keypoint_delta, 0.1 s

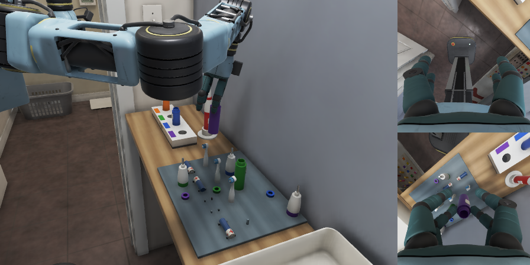R 31 289 680, -22 98 -3, 20 7 98, 39, tips 19 -27 131, 19 28 131, -19 20 130, -19 -20 130. L -348 217 787, 0 100 0, 83 0 -56, 112, tips 19 66 131, 19 -66 131, -19 -66 131, -19 66 131. Base. Camera 494, 1 48 88, 100 -2 0

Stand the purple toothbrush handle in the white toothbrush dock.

R468510559526502484479498494i500500500m500493497r500507497 L500500500500500500500500500 B500500500
